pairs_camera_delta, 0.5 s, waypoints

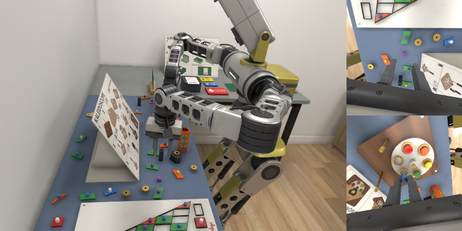R -34 3 1196, -11 96 26, 99 13 -5, 16. L -37 124 837, -9 87 49, -99 -13 5, 35. Base. Camera 675, 9 -87 -49

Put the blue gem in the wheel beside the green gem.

R: position x=-3 y=+25 z=+8 rotation rx=+0.0 ry=+0.1 rz=-0.1 grip=-4 | L: position x=+0 y=+0 z=+0 rotation rx=+0.1 ry=+0.3 rz=+0.1 | base forward=+0 left=+0 turn_left=+0.0
